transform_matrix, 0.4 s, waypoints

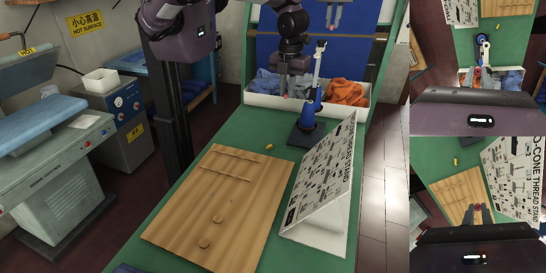R 507 -163 371, 0 0 -100, 97 -23 0, 16. L 583 127 513, 0 0 -100, -99 14 0, 16. Base. Camera 669 -949 756, -43 70 -57, 88 47 -9
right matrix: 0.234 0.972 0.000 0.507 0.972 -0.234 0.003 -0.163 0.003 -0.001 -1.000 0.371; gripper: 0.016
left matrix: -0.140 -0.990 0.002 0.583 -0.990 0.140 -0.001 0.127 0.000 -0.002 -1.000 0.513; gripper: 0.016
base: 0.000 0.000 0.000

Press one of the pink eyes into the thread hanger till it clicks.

right matrix: 0.234 0.972 0.001 0.508 0.972 -0.234 0.003 -0.161 0.003 0.000 -1.000 0.371; gripper: 0.000
left matrix: -0.140 -0.990 0.002 0.584 -0.990 0.140 0.000 0.129 -0.001 -0.002 -1.000 0.513; gripper: 0.000
base: 0.006 0.026 0.178
